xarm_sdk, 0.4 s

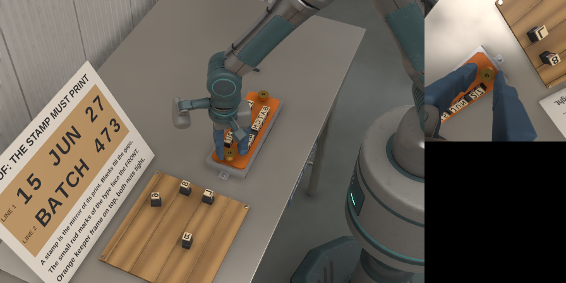R 504 20 61, 0 0 -100, 96 28 0, 36. Base. Camera 446 913 1129, 6 -65 -76, -100 -10 0
arm.set_servo_cartesian([504.5, 19.8, 60.8, -179.9, 0.0, 106.1])
arm.set_gripper_position(342)
base.move(0.0, 0.0, 0.0)

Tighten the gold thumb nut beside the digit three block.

arm.set_servo_cartesian([494.2, 30.1, 60.4, -180.2, 0.2, 159.7])
base.move(0.2, 0.1, 0.0)
